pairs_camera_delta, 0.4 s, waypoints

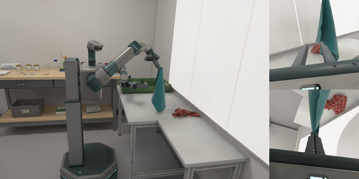R 231 -190 1708, 40 82 -41, 83 -14 54, 3. L 133 -29 1866, 94 13 -31, -33 23 -92, 45. Base. Camera 1536, 4 -95 -31

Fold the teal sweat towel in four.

R: position x=+0 y=+0 z=+0 rotation rx=+0.0 ry=+0.2 rz=+0.0 grip=-3 | L: position x=+19 y=+11 z=-37 rotation rx=+2.1 ry=-5.2 rz=-1.8 | base forward=+0 left=+0 turn_left=+0.0
